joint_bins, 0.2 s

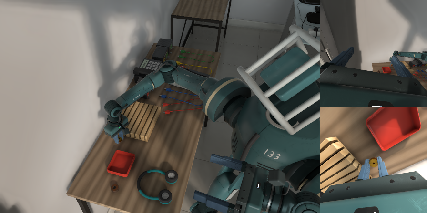R joints 30 79 -44 88 -100 76 -106, 392 -520 69, 1 0 -100, 93 38 0, 22. L joints 75 50 -27 138 -104 57 26, 367 66 557, 57 -82 -7, -82 -55 -17, 110. Torso joints 412. Base. Camera 614 296 1112, -34 -61 -71, -86 50 -2

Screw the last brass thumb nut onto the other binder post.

102 165 119 147 154 92 143 0 128 128 128 128 128 128 128 255 128 128 128 128
